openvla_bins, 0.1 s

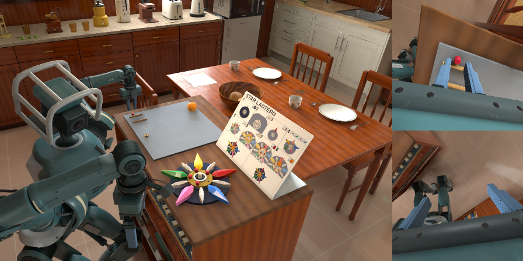R -149 233 788, -3 83 55, -1 55 -83, 110. L -354 -127 1725, -4 84 55, 81 -29 50, 26. Base. Camera 911, 2 -83 -55

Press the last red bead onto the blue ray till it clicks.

128 128 128 128 128 128 255 128 128 128 128 128 128 60 128 128 128
